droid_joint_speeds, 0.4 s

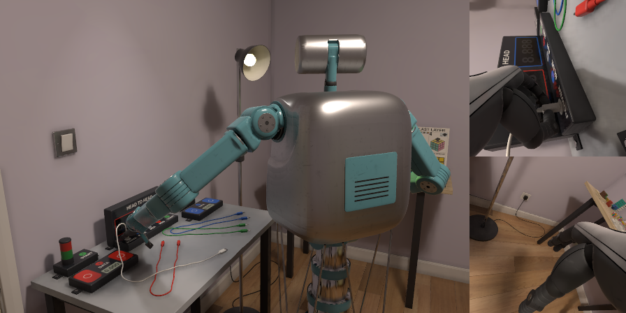R joints -14 38 -7 104 21 -43 20, 366 -360 -12, 0 0 -100, 100 0 0, 96, tips 15 -12 123, 21 106 124, 4 106 125. L joints -4 57 -14 68 12 8 -6, 448 604 44, 51 55 -67, -81 57 -15, 1, tips 16 -35 106, 18 -57 109, 7 -46 63. Torso joints 377. Base. Camera -921 712 657, 90 -37 -23, -38 -92 -1

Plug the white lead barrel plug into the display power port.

[-0.01, 0.00, 0.00, 0.00, 0.00, 0.01, 0.00, 0.00, 0.000, 0.000, 0.000, 0.000, 0.000, 0.000, 0.000, 0.000, 0.000, -0.02, 0.12, -0.05, 0.17, 0.01, -0.24, 0.03, 1.00, -0.004, 0.027, 0.020, -0.007, -0.024, 0.024, 0.000, 0.000, -0.003, 0.001, 0.000, 0.000, 0.000]
